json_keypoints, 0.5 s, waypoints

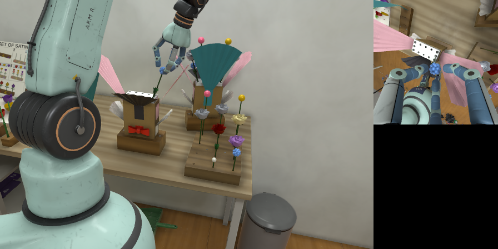R 356 -306 296, 18 28 -94, -61 -73 -33, 35, tips 0 -26 147, 22 13 147, -22 13 147. Base. Camera -524 -73 570, 83 -31 -47, -31 -95 7
{"arm": {"points": [334.9, -339.6, 409.0, 373.0, -286.5, 304.7, 339.7, -326.4, 286.7], "thumb": [0.0, -25.6, 146.8], "index": [22.1, 12.9, 146.6], "middle": [-22.0, 12.5, 146.6]}, "base": [0.0, 0.0, 0.000]}

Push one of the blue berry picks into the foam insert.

{"arm": {"points": [335.0, -339.6, 408.9, 368.9, -291.6, 302.3, 344.0, -321.5, 288.8], "thumb": [0.0, -18.8, 146.9], "index": [16.7, 9.9, 146.5], "middle": [-16.5, 9.5, 146.6]}}
